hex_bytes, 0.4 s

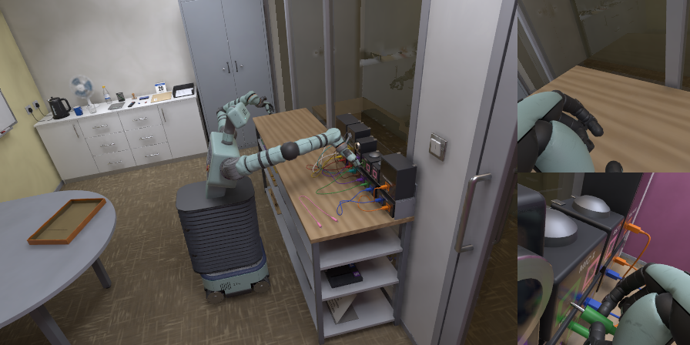R 407 883 1506, 46 88 8, 18 0 -98, 2, tips 15 28 90, 16 46 92, 6 38 52. L -3 771 2168, 49 85 -17, -32 0 -95, 19, tips 14 -17 90, 14 -61 92, 5 -36 62. Base. Camera 1013, -7 49 87, 99 13 0

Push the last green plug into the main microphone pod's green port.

8447F682C800800800FF4800800800800800800800800800800800800800800800C4A800800800800800800800800800800800800
